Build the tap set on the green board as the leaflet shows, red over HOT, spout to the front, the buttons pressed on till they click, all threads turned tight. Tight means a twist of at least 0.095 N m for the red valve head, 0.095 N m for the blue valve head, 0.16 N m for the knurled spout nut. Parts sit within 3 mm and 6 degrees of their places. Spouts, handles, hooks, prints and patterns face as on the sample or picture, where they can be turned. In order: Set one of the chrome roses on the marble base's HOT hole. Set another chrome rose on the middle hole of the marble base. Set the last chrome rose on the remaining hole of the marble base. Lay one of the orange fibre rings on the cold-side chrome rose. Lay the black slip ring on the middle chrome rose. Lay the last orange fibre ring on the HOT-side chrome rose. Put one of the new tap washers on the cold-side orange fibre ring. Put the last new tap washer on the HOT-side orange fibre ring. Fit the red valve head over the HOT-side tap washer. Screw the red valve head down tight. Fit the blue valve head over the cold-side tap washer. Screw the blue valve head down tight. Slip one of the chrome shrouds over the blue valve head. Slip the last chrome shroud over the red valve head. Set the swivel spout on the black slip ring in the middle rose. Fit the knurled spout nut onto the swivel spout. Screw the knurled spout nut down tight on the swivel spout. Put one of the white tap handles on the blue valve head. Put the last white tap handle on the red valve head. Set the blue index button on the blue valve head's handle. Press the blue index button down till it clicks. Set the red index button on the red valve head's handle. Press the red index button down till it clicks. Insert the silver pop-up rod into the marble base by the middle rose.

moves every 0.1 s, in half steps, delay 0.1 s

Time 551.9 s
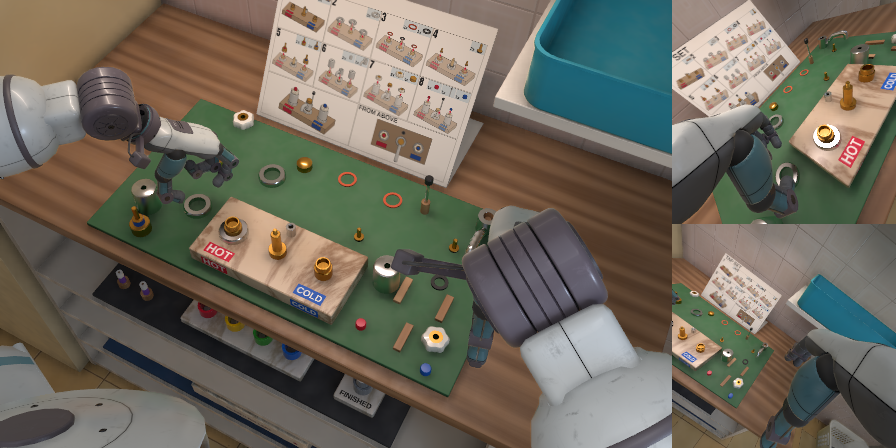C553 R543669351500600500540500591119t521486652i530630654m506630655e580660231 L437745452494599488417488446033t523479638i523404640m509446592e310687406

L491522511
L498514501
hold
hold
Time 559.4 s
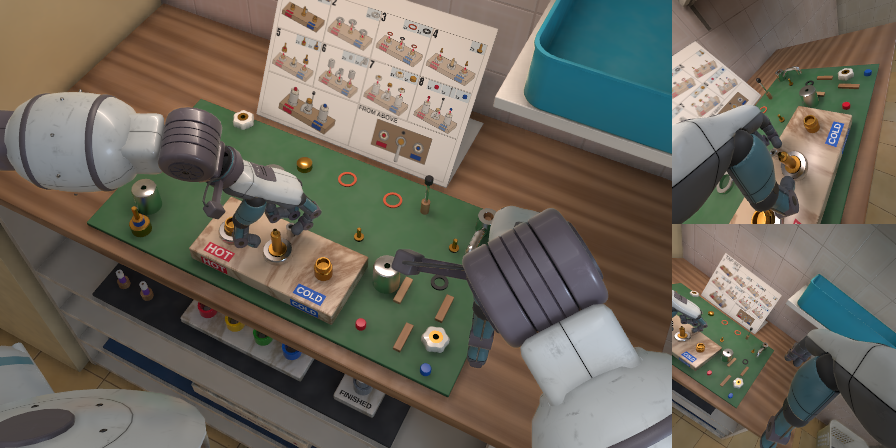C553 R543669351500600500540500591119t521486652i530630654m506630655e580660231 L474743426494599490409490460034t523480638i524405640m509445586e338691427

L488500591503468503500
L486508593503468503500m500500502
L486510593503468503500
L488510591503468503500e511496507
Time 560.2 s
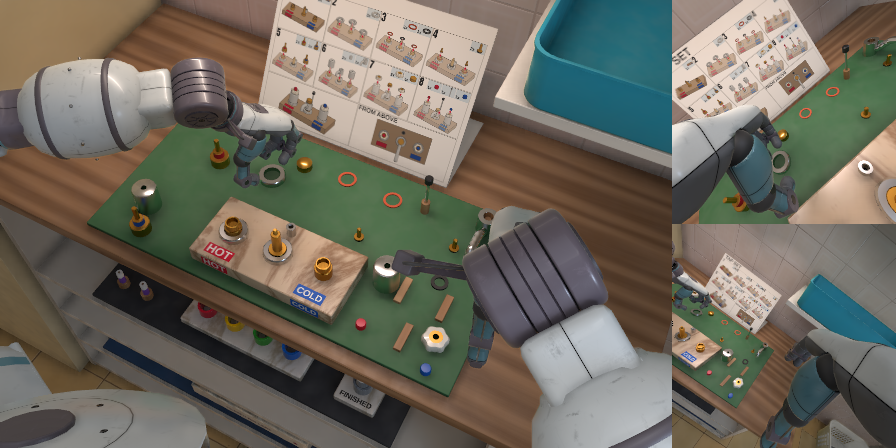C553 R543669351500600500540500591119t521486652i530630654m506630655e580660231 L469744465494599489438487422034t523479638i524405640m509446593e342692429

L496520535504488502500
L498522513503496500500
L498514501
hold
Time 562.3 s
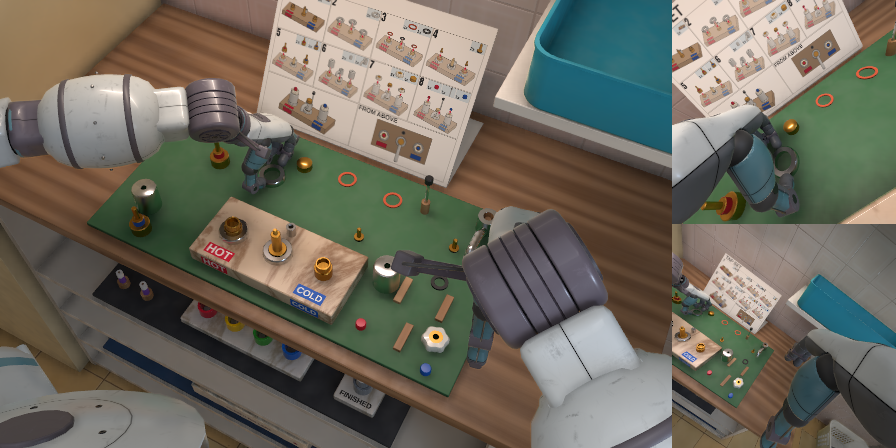C553 R543669350500600500540500591119t521486652i530630654m506630655e580660231 L469758472494599491445490417030t524477635i524408636m509446593e344695430

Lt500499498i500501501
Lt500495498i500505500
Li500504499
Lt500500499i501505500
Lt500499500i500502500
Lt501494499i501507499m500500497
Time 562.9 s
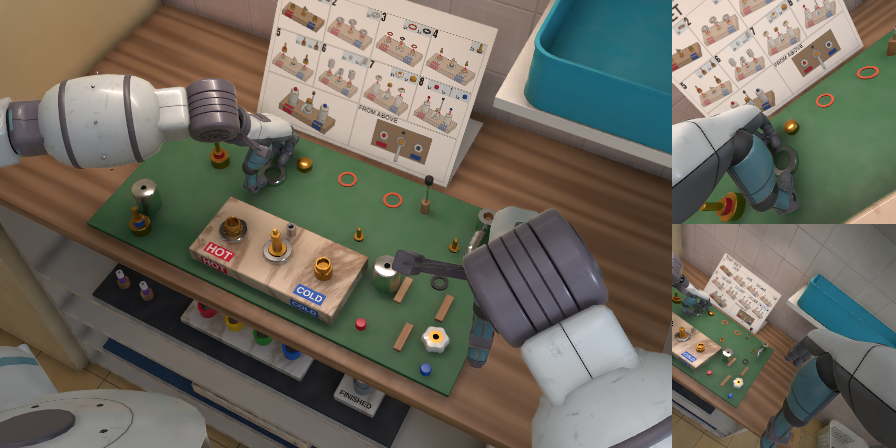C553 R543669351500600500540500591119t521486652i530630654m506630655e580660231 L469759472494599491445489417027t524475634i525409634m509446593e344695430

Lt501488498i502512497m500501496
Lt501487497i502513496
Lt501486496i502514497m500500496
Lm500500496
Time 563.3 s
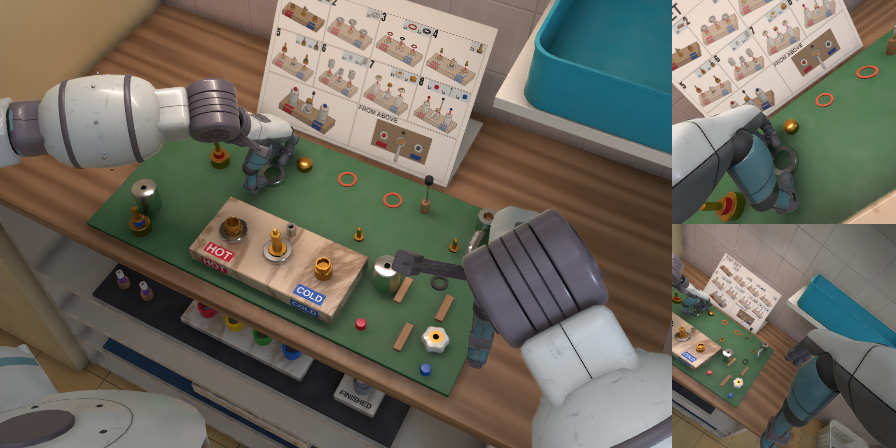C553 R543669350500600500540500591119t521486652i530630654m506630655e580660231 L469759472494599491445489417026t524474634i525410634m509446589e344695430

Lm500500496
Lm500500496
L499508496
L499498496m500500496
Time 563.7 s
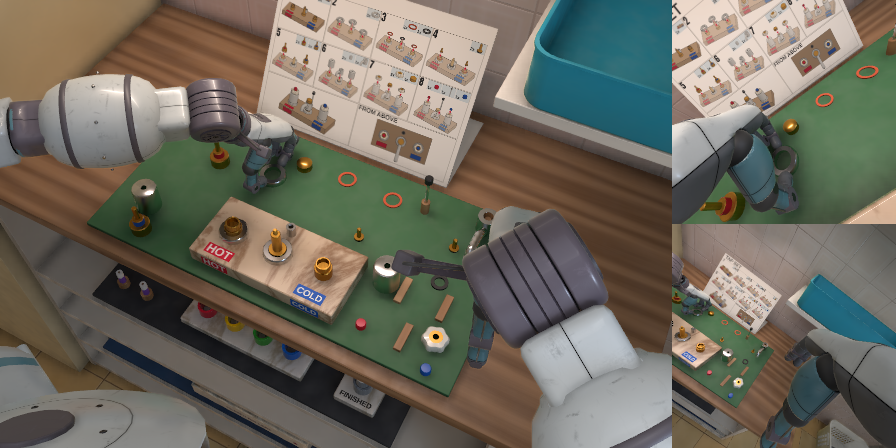C553 R543669350500600500540500591119t521486652i530630654m506630655e580660231 L469759472494599491445489417026t524474634i525410634m509446584e344695430

L499482496498502501500
L502458496498504501500t502486495i502514496m500500497
L505438490500508500500e497482500
L514432467500510500500m500499498
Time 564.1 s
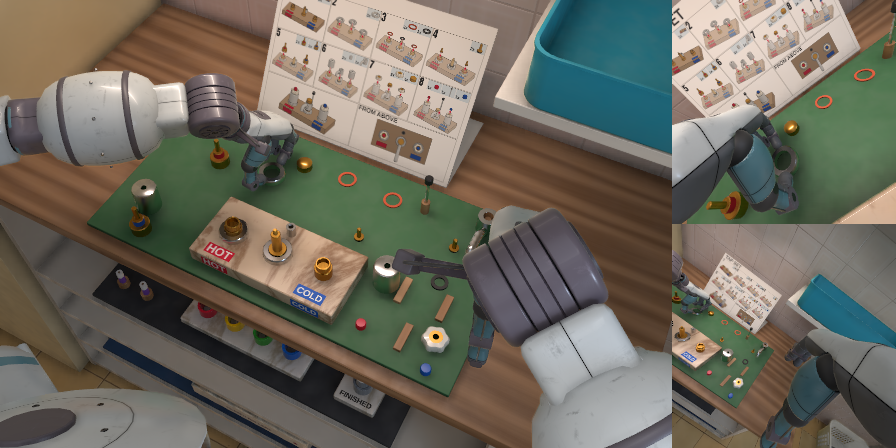C553 R543669351500600500540500591119t521486652i530630654m506630655e580660231 L469753471493599490443488418026t524474634i525410635m509446580e344693430

L525436440500512500500
L534452419498514501500
L539466412498514501500
L541474408498514501500
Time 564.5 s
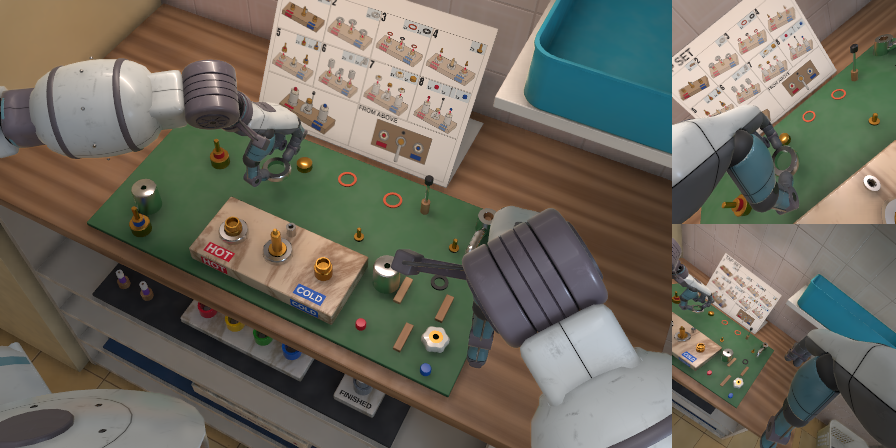C553 R543669351500600500540500591119t521486652i530630654m506630655e580660231 L474741458492599491436488424026t524474634i525410635m509445579e347692431

L541476408500514500500e533494514
L541476408500514500500e536488514
L538476408498514501500
L539476407498516501500
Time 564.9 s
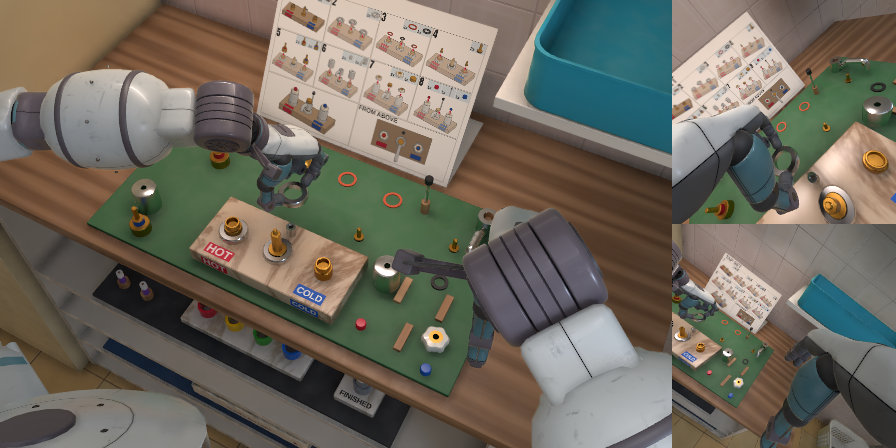C553 R543669351500600500540500591119t521486652i530630654m506630655e580659231 L483736438491599493429489431026t524474634i525410635m509445579e354690435

L538480408498516501500
L542488410500514500500
L538504415498512501500e554496517
L525530443497512500500
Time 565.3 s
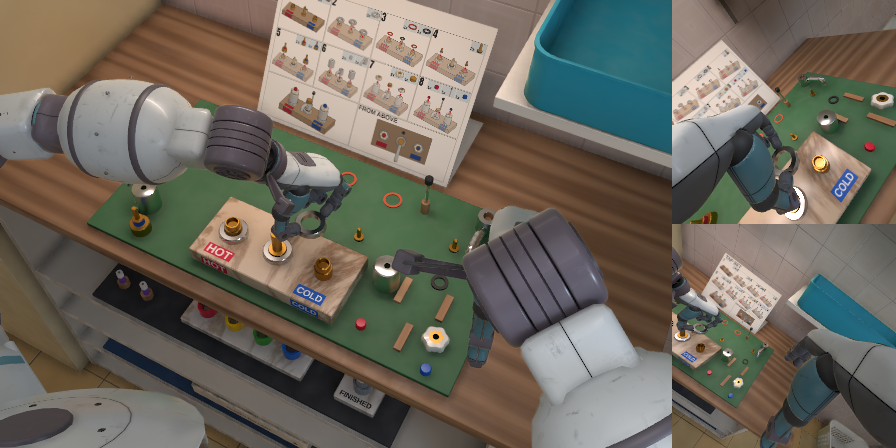C553 R543669351500600500540500591119t521486652i530630654m506630655e580659231 L491733419490599494422488439026t524474634i525410635m509445579e366690438

L512548474499510498500
L502548493
L497532500
L498516501
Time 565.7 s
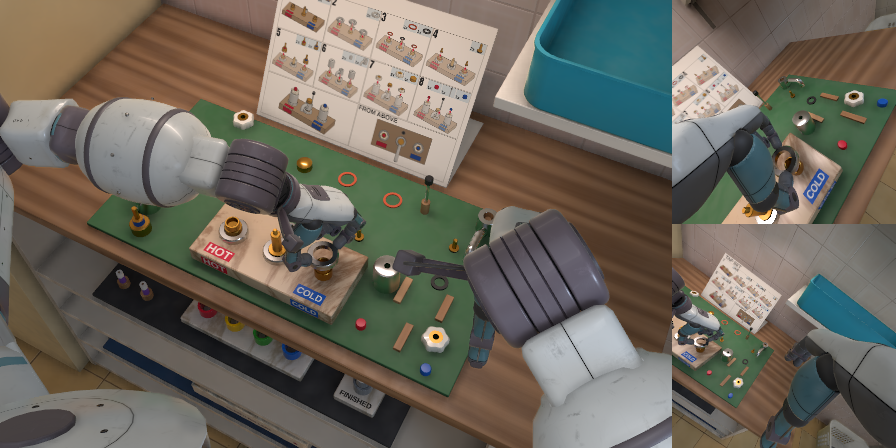C553 R543669351500600500540500591119t521486652i530630654m506630655e580660231 L493741413490599494419488443026t524474634i525410635m509445579e367693438

hold
hold
hold
L502502499502500499500
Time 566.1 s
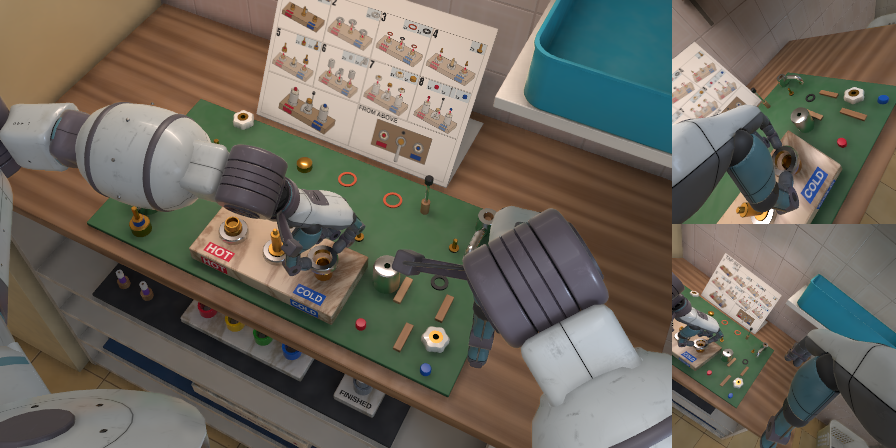C553 R543669351500600500540500591119t521486652i530630654m506630655e580660231 L493743413490599493419488443026t524474634i525410635m509445579e367693438

L503504497502500496500
L502508499502500496500
L500512500
L500520500
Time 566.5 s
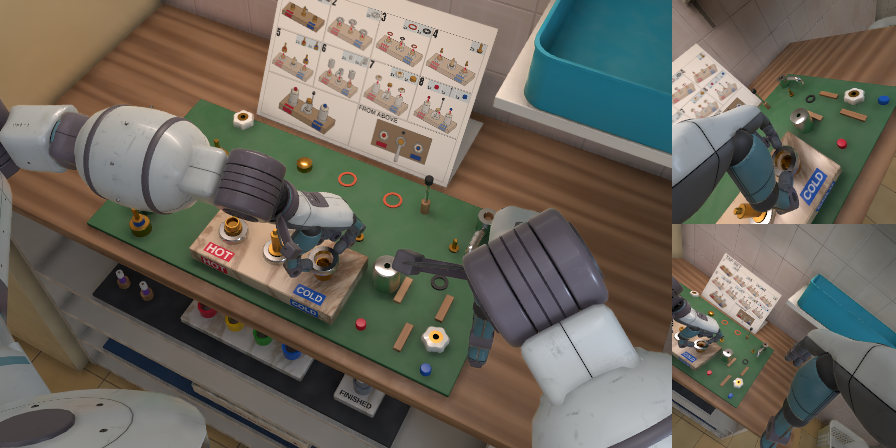C553 R543669351500600500540500591119t521486652i530630654m506630655e580660231 L494744413492600494418491443026t524474634i525410635m509445579e366694438

L501526502
R500500500 L500528500
L500526500
L501530502
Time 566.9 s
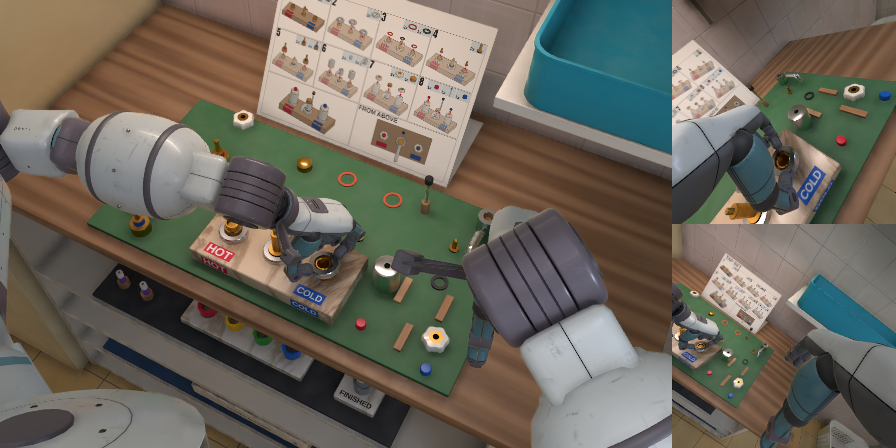C553 R543669350500600501540500591119t521486652i530630654m506630655e580660231 L493748413493600494418491443026t524474634i525410635m509445579e366696438

L503518503
hold
hold
Lt500492498i501507498
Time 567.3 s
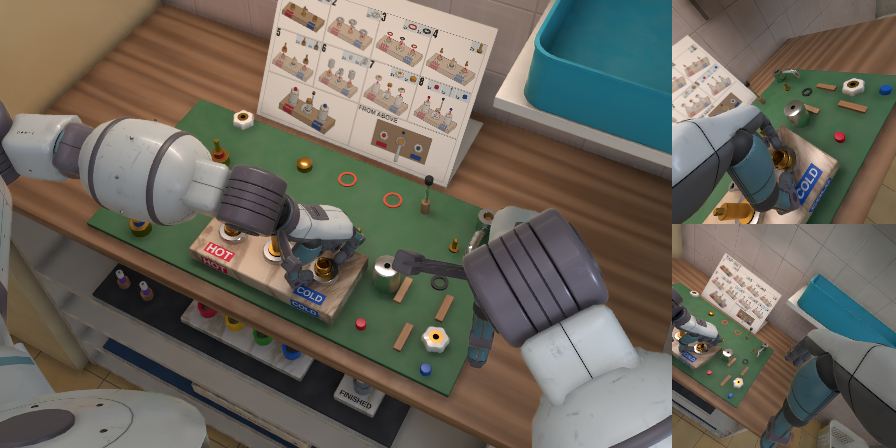C553 R543669350500600500540500591119t521486652i530630654m506630655e580660231 L494751413493600495418491443026t525475634i525411635m509445579e366696438

L501498502t500501500i500501500
Li500499500
L500494503t500501500
L498492501t500501500i500498500
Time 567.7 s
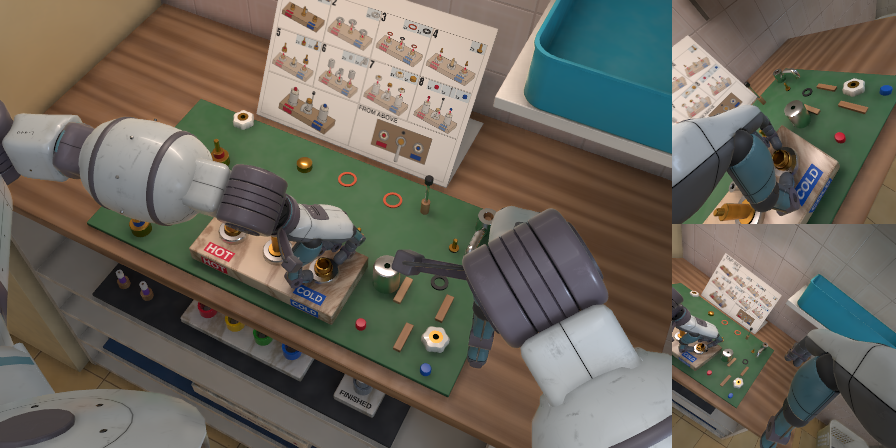C553 R543669351500600500540500591119t521486652i530630654m506630655e580660231 L494751413492600495418491443028t525476635i525411635m509445579e366696438

L500490500t500502500i500498500
L500484497t498504504i499495505m500501504
L501472502t499502503m500500507
L509458514500502500500t499501503m500499509e507480502
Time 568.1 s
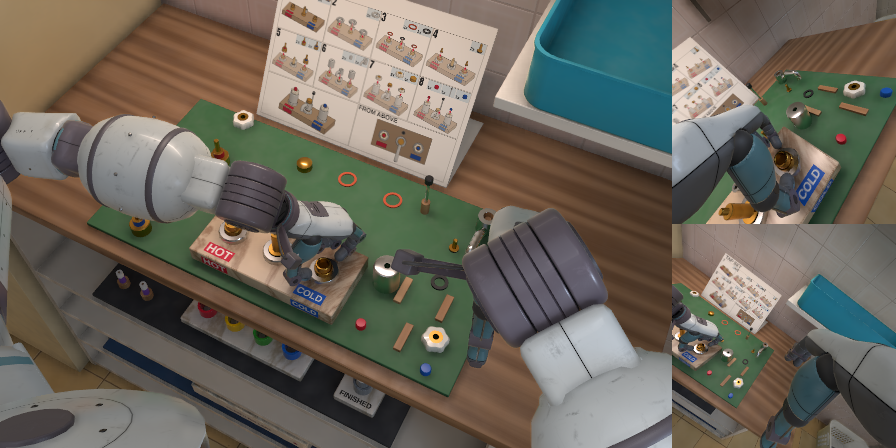C553 R543669351500600500540500591119t521486652i530630654m506630655e580660231 L494748413493600494418491443032t524479636i524407638m509446581e366695438

L520450530502504499500t499500501m500500508
L539458556502506496500m500500507
L556476579502508496500
L564488592502508496500e533498509
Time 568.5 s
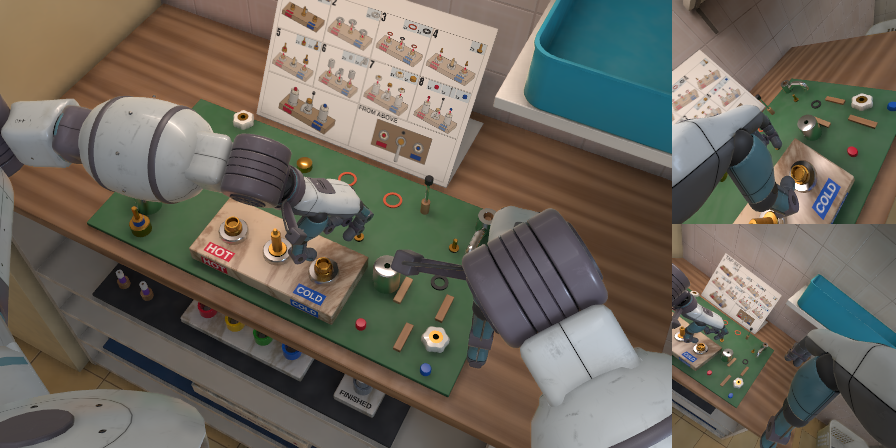C553 R543669350500600500540500591119t521486652i530630654m506630655e580660231 L500739422494600496416493446033t523479638i524405640m509446591e370693439

L566496594502508496500t501500500m500500501e539498509
L563496593503506495500e540502508
L563498591505506493500e548506507
L564504592505508493500e545508507
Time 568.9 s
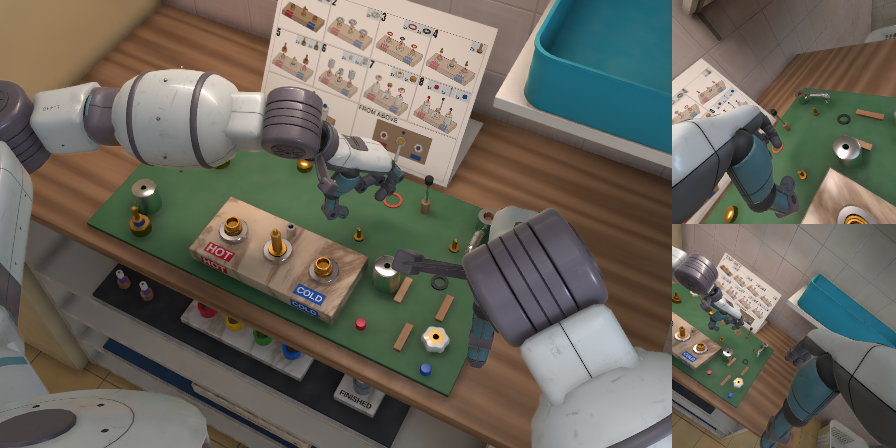C553 R543669351500600500540500591119t521486652i530630654m506630655e580659231 L514738441496600497413495450033t524479638i524405640m509446592e379693441

L559520586503508495500e546512505
L540542560505506496500
L521556532505504496500
L505554509
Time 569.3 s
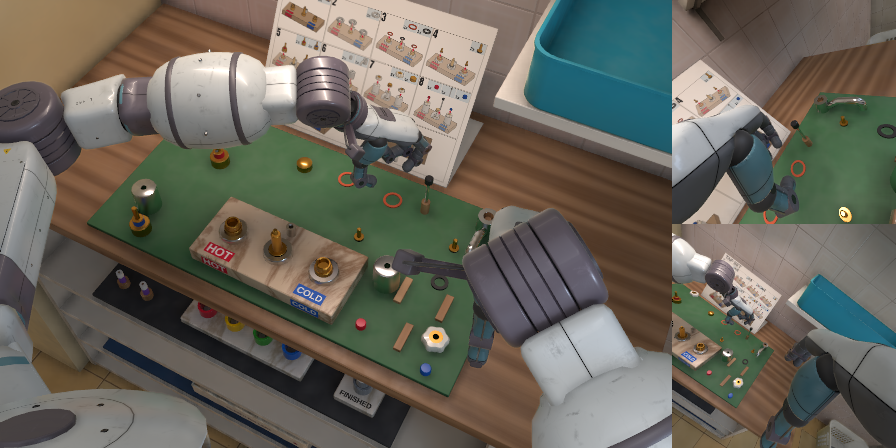C553 R544669351500600500540500591119t521486652i530630654m506630655e580660231 L524743456498600499411498455033t524479638i524405640m509446593e387696442

L500536503
L497518500
hold
hold
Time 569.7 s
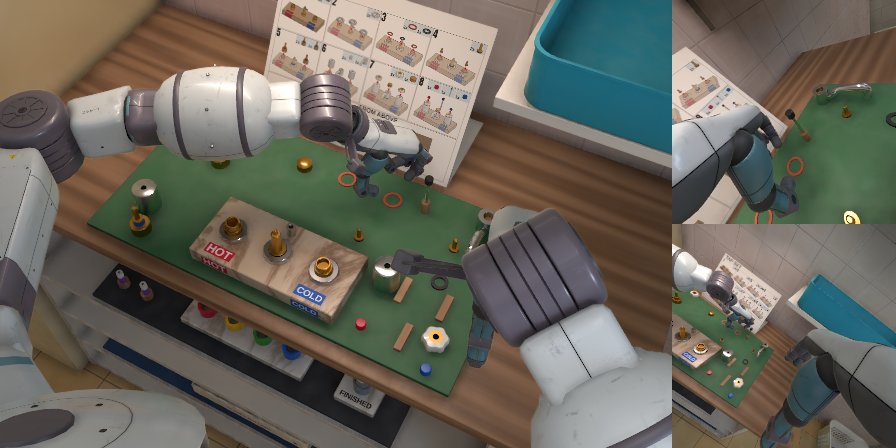C553 R543669351500600500540500591119t521486652i530630654m506630655e580660231 L524750457499600500410499456033t524479638i524405640m509446593e386698441

hold
L502510499t501496495i501503495
L505520496502500499500t501495495i501505495
L505526496
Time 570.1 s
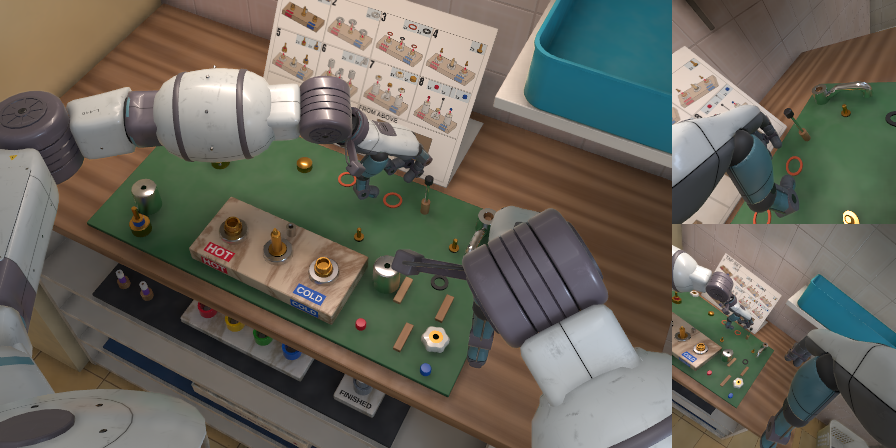C553 R543669351500600500540500591119t521486652i530630654m506630655e580660231 L525752456500600500410500456029t525476635i525408636m509446593e386699441

L505526496t499497498i500504499
L503530497i500503500e500504500
L502532499
L500528503t500498500
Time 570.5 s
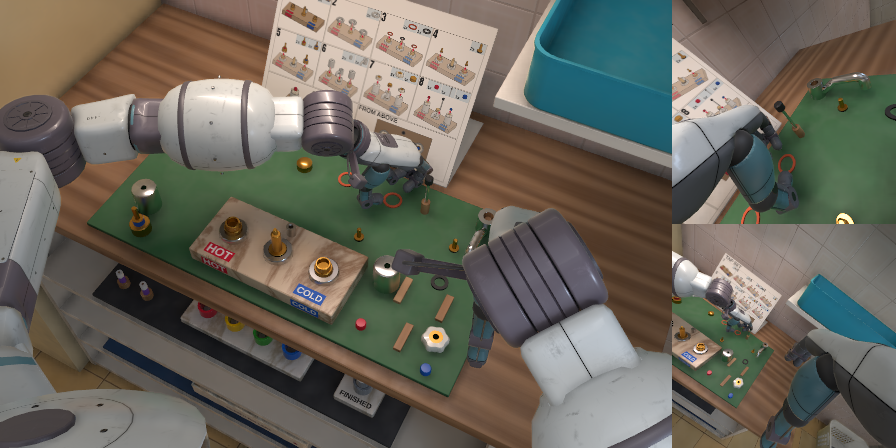C553 R543669351500600500540500591119t521486652i530630654m506630655e580660231 L525758456500600500410500456024t524473633i525412635m509446593e386701441

L501520502t501498500i500502500
L500510500t501499500i500501500
Li500501500
Li500499501
hold
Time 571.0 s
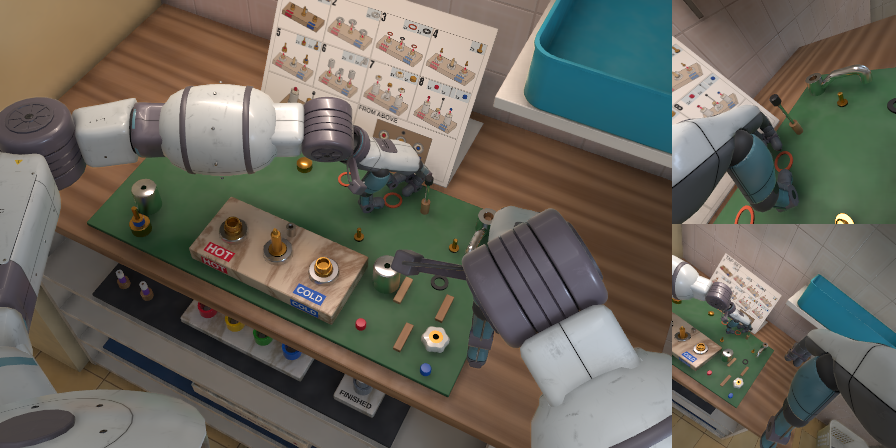C553 R543669351500600500540500591119t521486652i530630654m506630655e580660231 L526760456501600501410501456022t524472633i525413634m509446593e386702441

Lt500499500i500501501
Lt499496500i500504501
hold
Lt500496501
Lt500497500i500505500
hold
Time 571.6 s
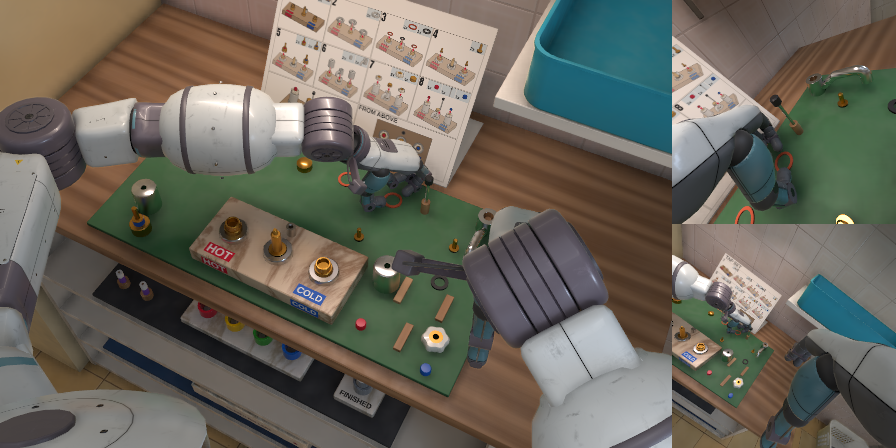C553 R543669351500600500540500591119t521486652i530630654m506630655e580660231 L526760456501600501410501456017t524468633i525415635m509446593e386702441

Lt500498500i500505500
Lt500498500i500504500
Li500504500
Lt500501500i500501500
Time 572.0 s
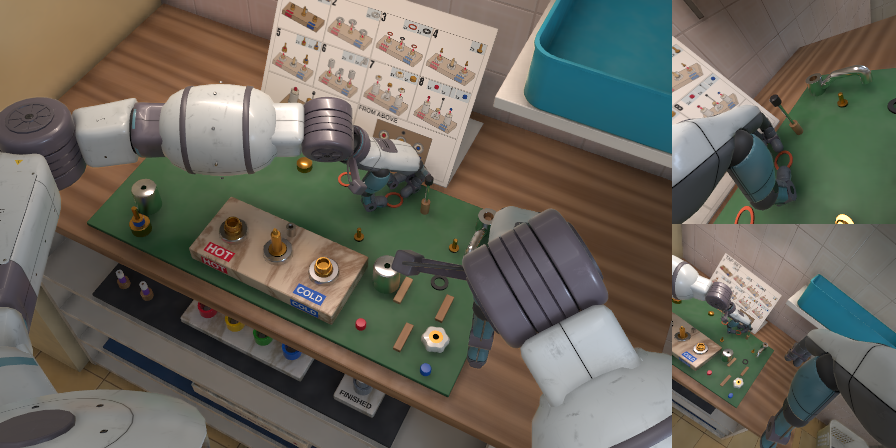C553 R543669350500600500540500591119t521486652i530630654m506630655e580660231 L526760456501600501410501456014t524466633i526417635m509446593e386702441

Lt501499499i501503499m500500498
Lt501497498i501505498m500501496
Lt501496498i501506498
Lm500500496
L499504498i501506499m500500496
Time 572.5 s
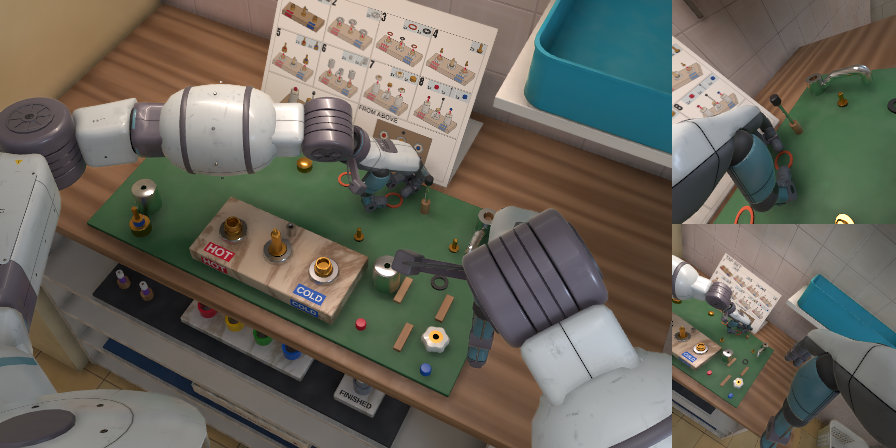C553 R543669351500600500540500591119t521486652i530630654m506630655e580660231 L526760456500600501410501456014t524466633i526418634m509446588e386702441

L499494498m500500496
L497480497m500500496
L499456498
L497434497t500495499m500500496
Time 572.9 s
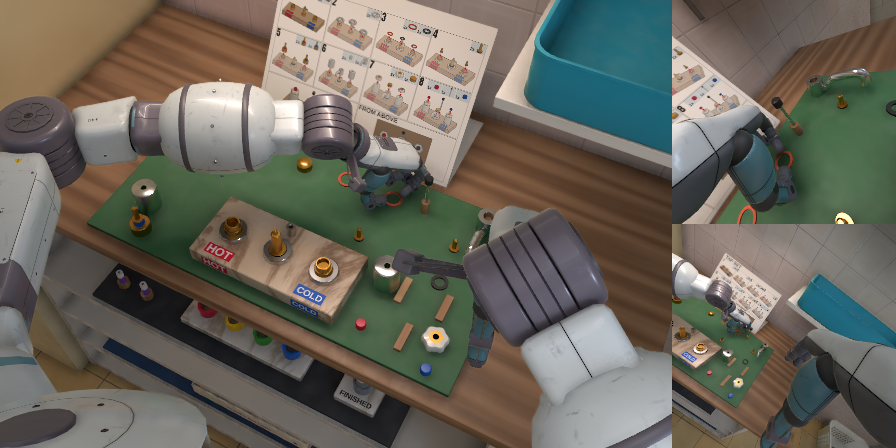C553 R543669351500600500540500591119t521486652i530630654m506630655e580660231 L525756456500600500410500456014t525466633i526418635m509446584e386701441

L491418489e493470501
L482416476m500500497e482466500
L466432453t500495498m500499498e465472498
L450464432e449484496
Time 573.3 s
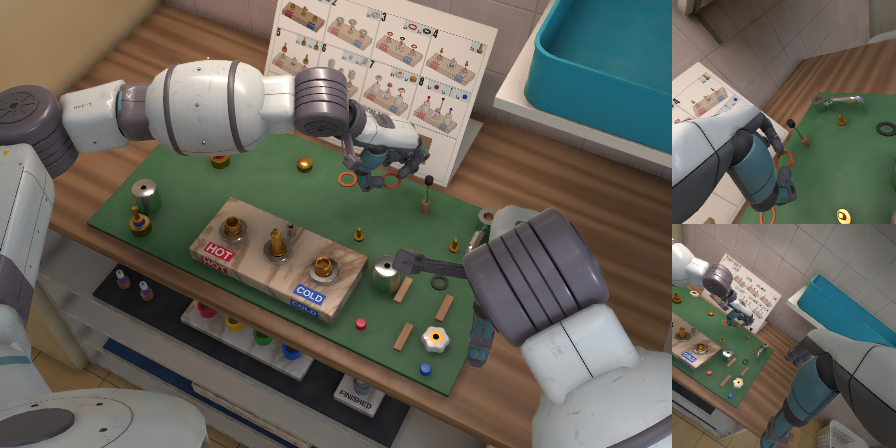C553 R543669351500600500540500591119t521486652i530630654m506630655e580660231 L522739451500600501410501456014t524466633i526418635m509446580e382694441

L441488421e444492492
L440498420e443496491
L439506418e444500490
L439510418e448500488
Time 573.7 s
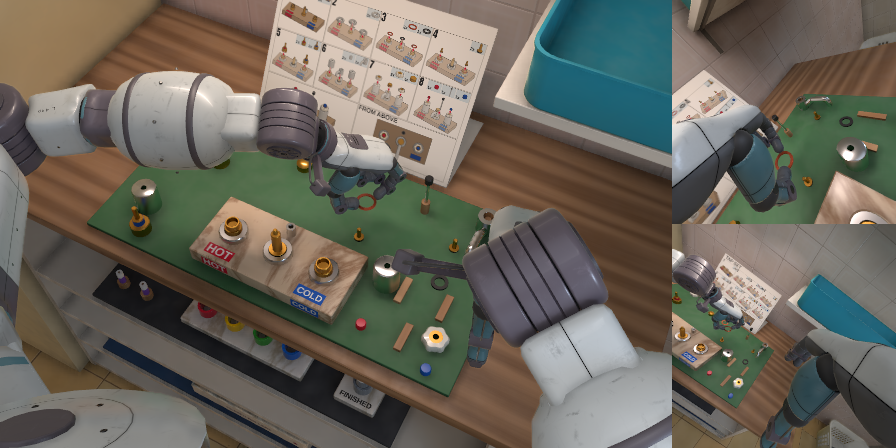C553 R543669351500600500540500591119t521486652i530630654m506630655e580660231 L509738434501600501410501455014t524466633i526418635m509445579e371694439

L440510417498498501500e448498488
L442512418e454500489
L448514429e460500489
L459516445
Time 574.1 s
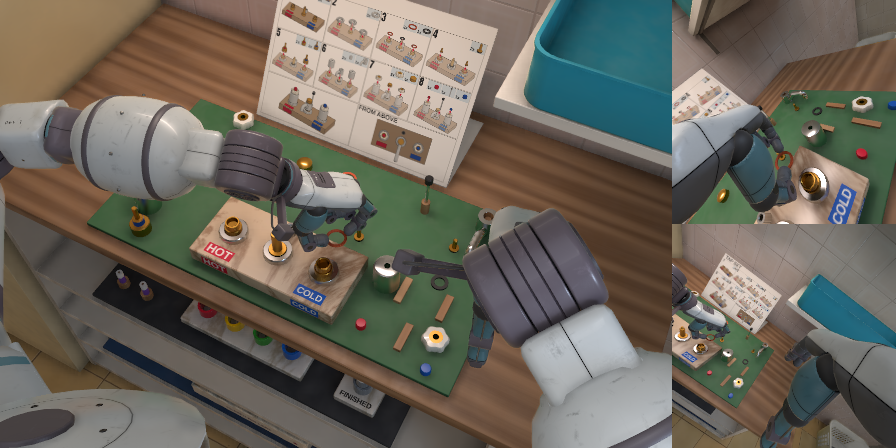C553 R543669351500600500540500591119t521486652i530630654m506630655e580660231 L497740418501600501411501455014t524466633i526418635m509445579e361693437

L476522468
L493522488
L500516497
hold
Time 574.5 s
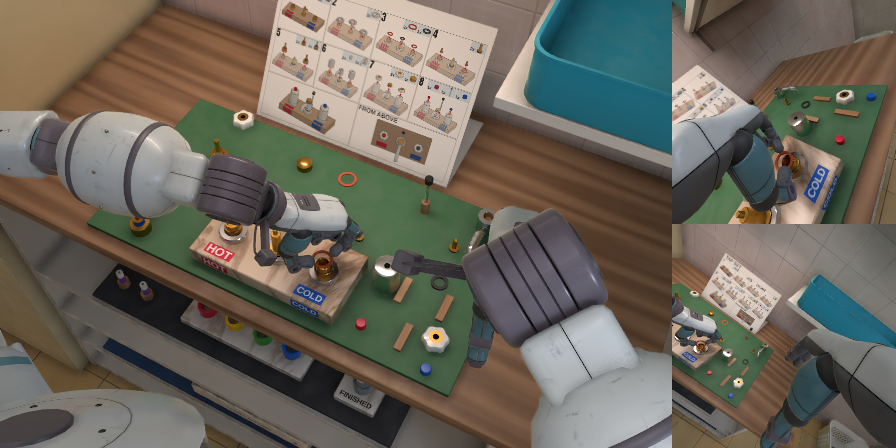C553 R543669351500600500540500591119t521486652i530630654m506630655e580660231 L494744413500600500411500455014t524466633i526418635m509445579e359694436

L500500500
hold
L500500500
L502502499
L503504497
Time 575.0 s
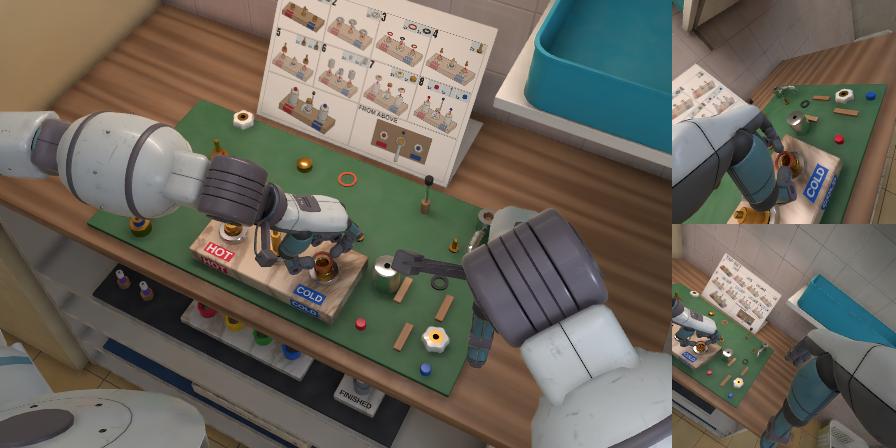C553 R543669351500600500540500591119t521486652i530630654m506630655e580659231 L494744413500600500411500455014t524466633i526418635m509445579e359694436

L503510497
L502514499
L500514500
L500510500t500496499m500499499
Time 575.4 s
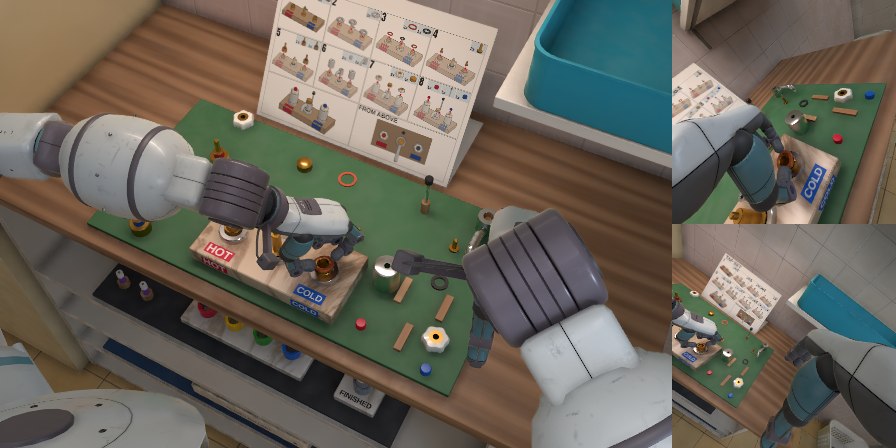C553 R543669351500600500540500591119t521486652i530630654m506630655e580659231 L494746413500600500411500455014t524466633i526419635m509445579e359695436

L500506500t500498499i500503498m500499500
L500504500i500502499m500500501
Lm500501503
Lm500501503
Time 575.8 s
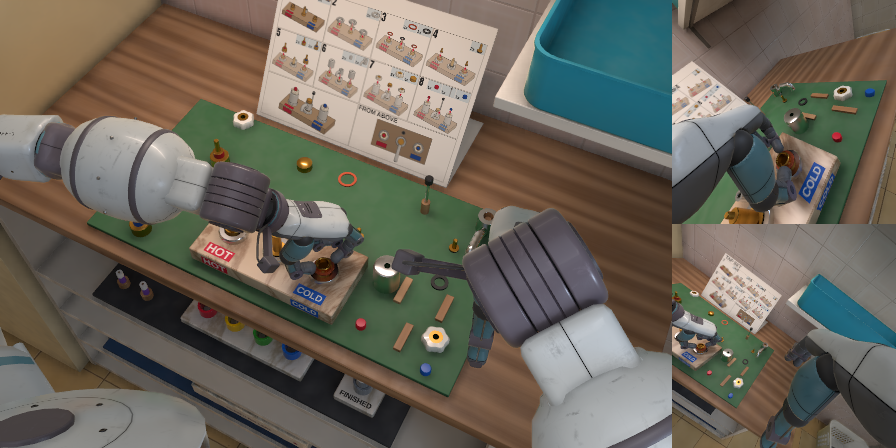C553 R543669351500600500540500591119t521486652i530630654m506630655e580659231 L494747413500600500411500455014t524466633i526419635m509444580e359695436

hold
Lt500499500i500501500m500500499
L500498500t500501500i500499500m500499498
hold
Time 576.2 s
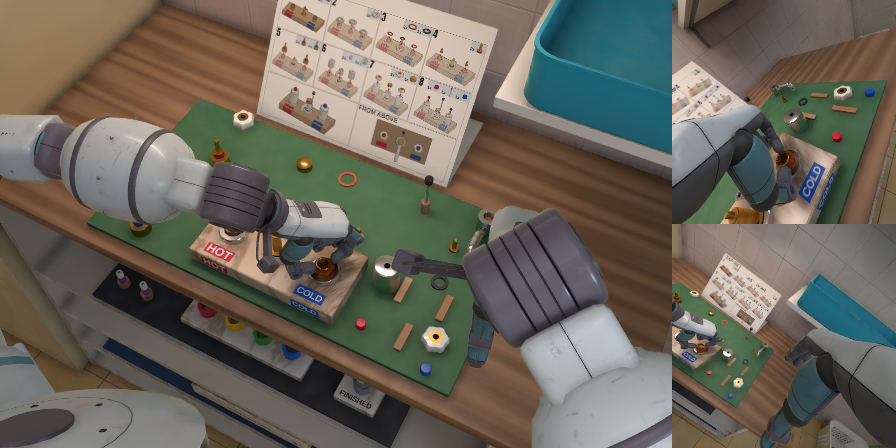C553 R543669351500600500540500591119t521486652i530630654m506630655e580659231 L494747413500600500411500455014t524466633i526419635m509445581e359695436

Lt500502500i500498500
Lt500504500i499495500m500501505
Lt500504500i499495500m500501509
Lm500502509
Lm500500507
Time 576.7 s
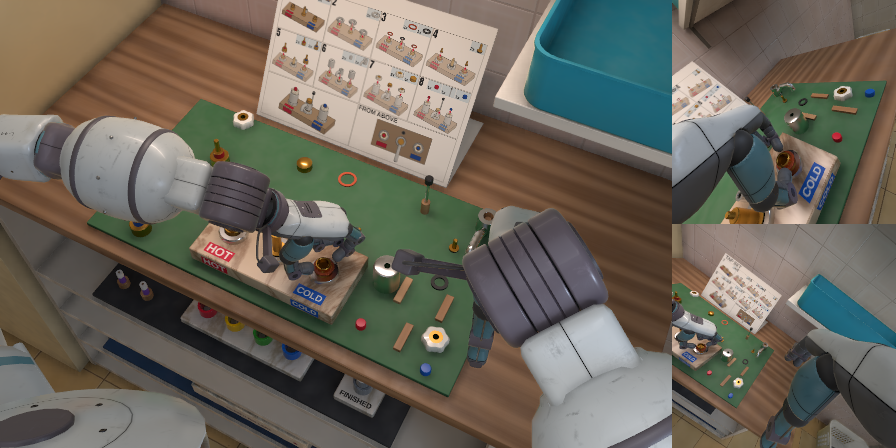C553 R543669351500600500540500591119t521486652i530630654m506630655e580659231 L494747413500600500411500455021t524471633i525413635m509446586e359695436

Lm500500504
Lm500499503
hold
L500498500m500500501
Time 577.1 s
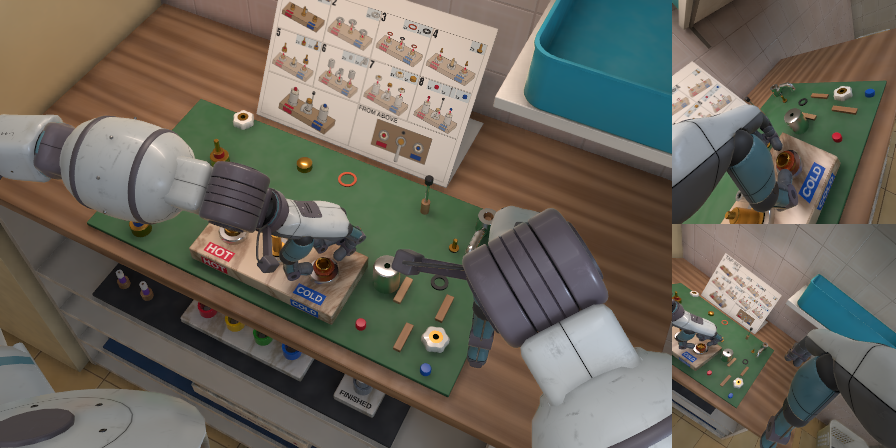C553 R543669351500600500540500591119t521486652i530630654m506630655e580659231 L494747413500600500411500455022t524471633i525413635m509445592e359695436

L500496500
L500494500
L500490500
L500482500
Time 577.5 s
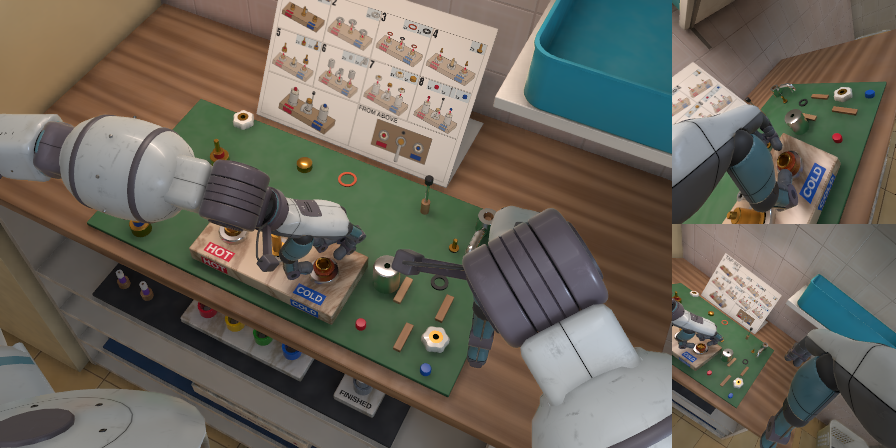C553 R543669351500600500540500591119t521486652i530630654m506630655e580659231 L494745413500600500411500455021t524471633i525413635m509446593e359695436

L501472502
L506464500500502500500
L526466499500510500500
L547476500497518500500e542490512
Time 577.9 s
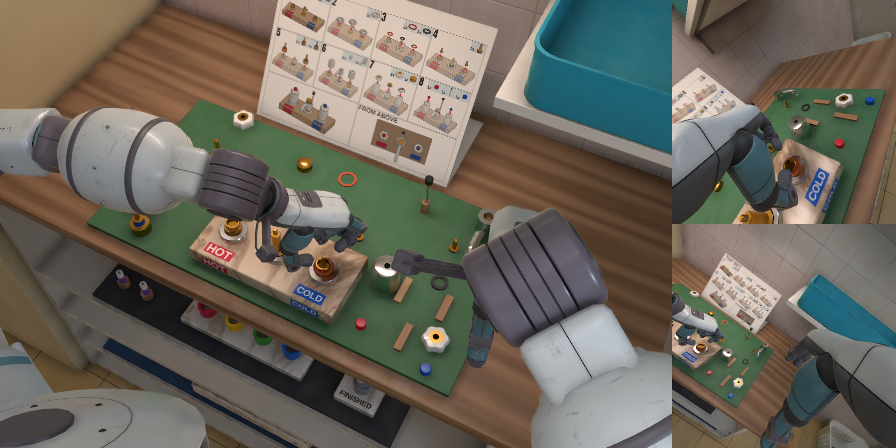C553 R543669351500600500540500591119t521486652i530630654m506630655e580659231 L496739413500600500410501457021t524471633i525413635m509446593e362694437

L560492499497526500500
L562502500497532500500
L561510501497536500500
L561512501496538498500
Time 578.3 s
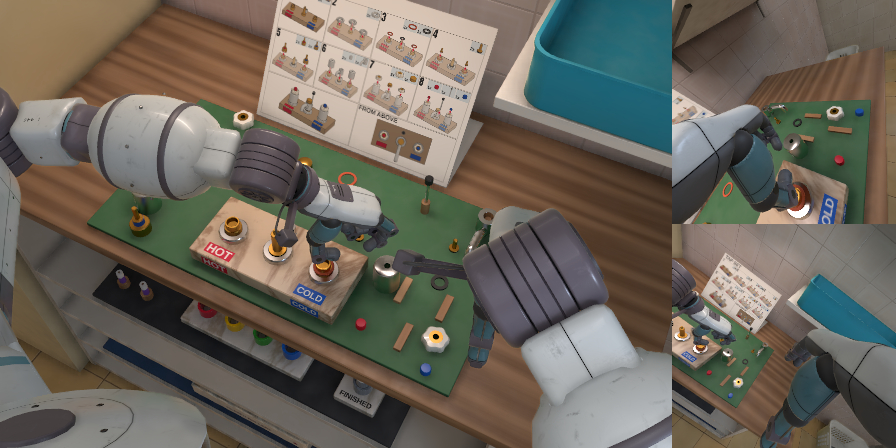C553 R543669351500600500540500591119t521486652i530630654m506630655e580660231 L509738413499600498402499478021t524471633i525413635m509446593e373694440

L561512501496536498500
L562512500496536498500
L562512500497536500500e566508507
L562514500497536500500e568508506
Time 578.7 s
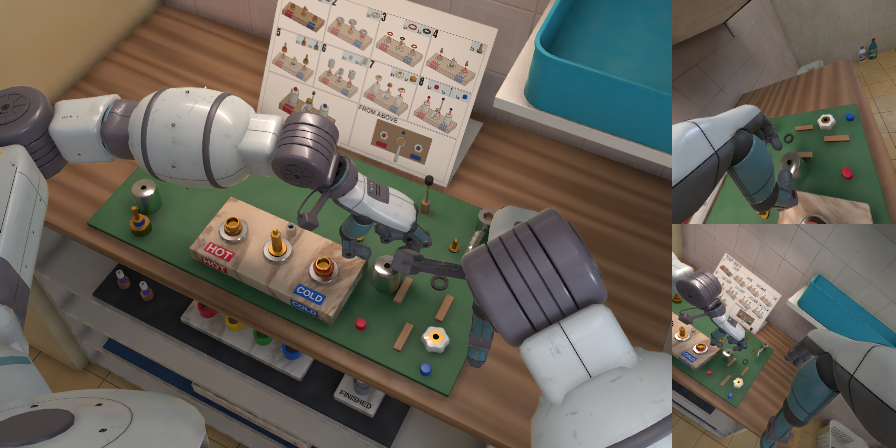C553 R543669351500600500540500591119t521486652i530630654m506630655e580660231 L522741412498600496400499505021t524471633i525413635m509446593e385696441

L562512500496536498500e571510503
L562514500496536498500
L561514501497536500500
L558518501497536500500
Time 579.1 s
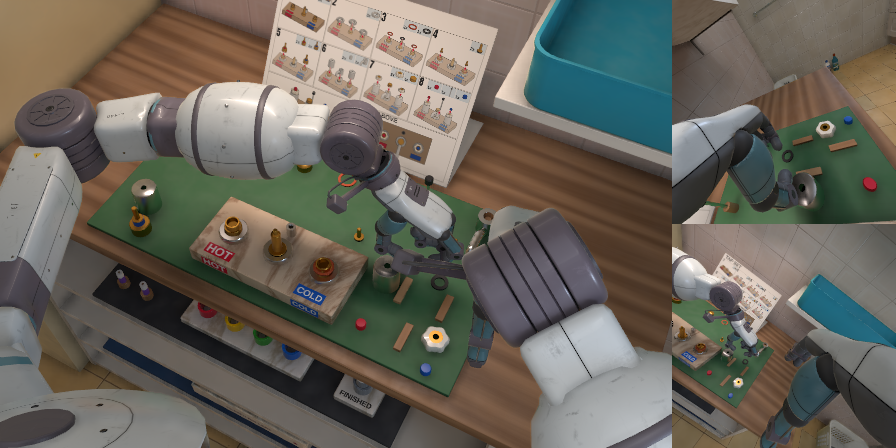C553 R543669351500600500540500591119t521486652i530630654m506630655e580660231 L535744412497600493405499532021t524471633i525413635m509446593e401699442

L550518500497530500500
L536522499499522498500
L518520500499512498500
L506516500
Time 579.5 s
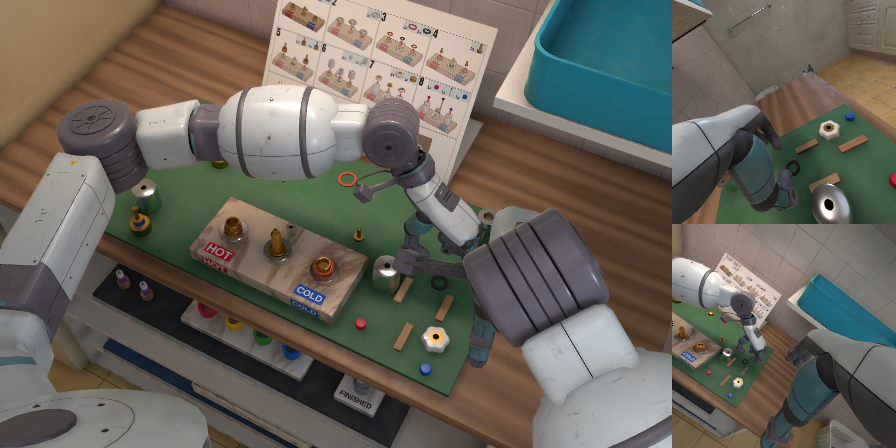C553 R543669351500600500540500591119t521486652i530630654m506630655e580660231 L543749412496600492412500548021t524471633i525413635m509446593e412704440

hold
hold
hold
hold
L500510500501500502500t500499500
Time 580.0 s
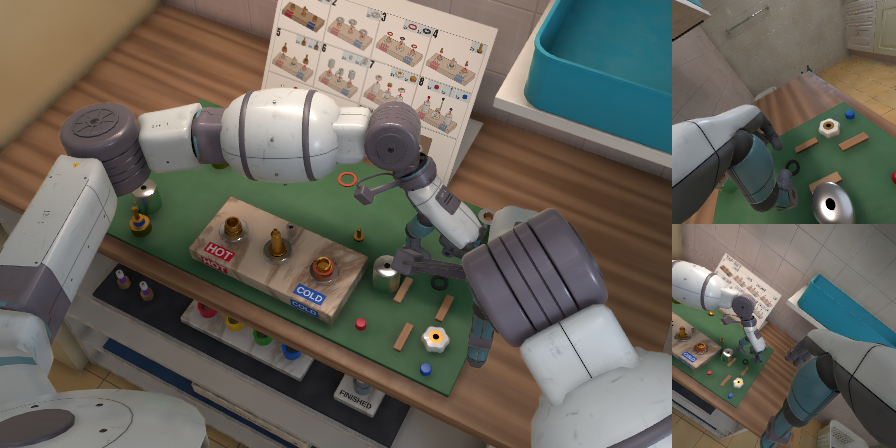C553 R543669351500600500540500591119t521486652i530630654m506630655e580660231 L543750412496600492412501548021t524471633i525413635m509446593e411704440

L502520499t500497499i500502499m500500499
L502526496t500499500i500501500m500500501e504504499
L502526496t500499500m499500500
L502524499t500498500i500502500m500500498
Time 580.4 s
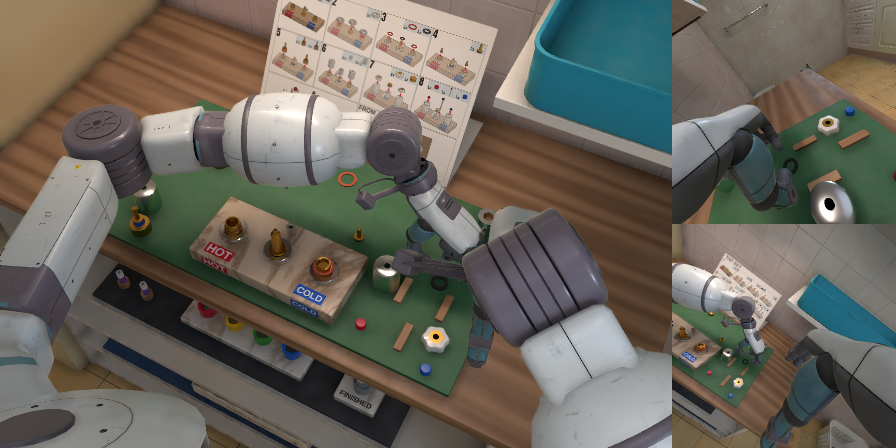C553 R543669351500600500540500591119t521486652i530630654m506630655e580660231 L543754411495600492412500548019t524470633i525414635m509446593e412705440

L502524499t501495499i501505499m500501496
L500522500t500501500i500501500m500500501
L500522500t500499500i500501500m500500501
L500518500t500502501i500498501m500499503
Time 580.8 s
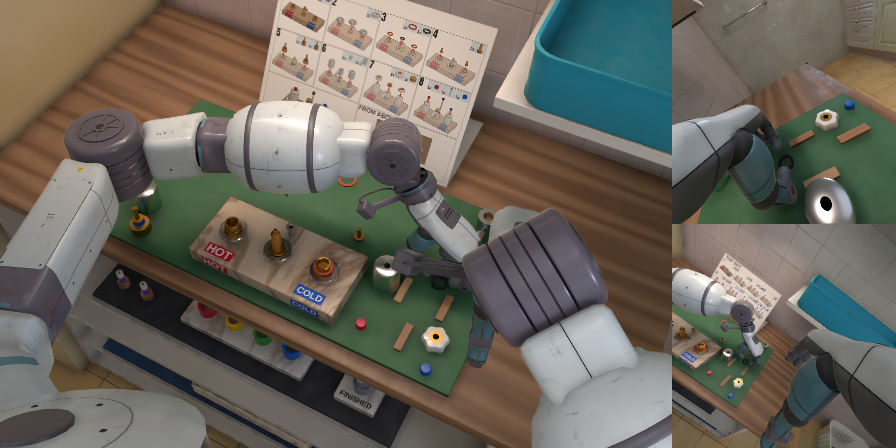C553 R543669351500600500540500591119t521486652i530630654m506630655e580660231 L543759411496600492412500548016t525468633i526417635m508446591e412708440

L500514500
Lt500501500
hold
Li499499501
